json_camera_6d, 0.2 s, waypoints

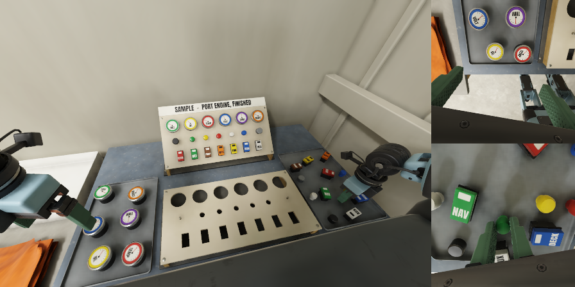R 459 191 575, 1 72 70, 89 -32 32, 20. L -295 145 301, 1 73 69, 100 2 -3, 110. Base. Head -11 44. Camera 1433, 0 -72 -69
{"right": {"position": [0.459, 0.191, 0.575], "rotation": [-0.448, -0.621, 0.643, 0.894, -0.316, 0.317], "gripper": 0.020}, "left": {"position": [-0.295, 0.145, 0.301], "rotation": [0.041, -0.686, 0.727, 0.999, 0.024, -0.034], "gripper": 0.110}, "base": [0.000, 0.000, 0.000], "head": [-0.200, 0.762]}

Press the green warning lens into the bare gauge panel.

{"right": {"position": [0.456, 0.169, 0.554], "rotation": [-0.448, -0.622, 0.642, 0.894, -0.317, 0.317], "gripper": 0.009}, "left": {"position": [-0.295, 0.145, 0.300], "rotation": [0.041, -0.686, 0.726, 0.999, 0.024, -0.034], "gripper": 0.110}, "base": [0.000, 0.000, 0.000], "head": [-0.200, 0.761]}
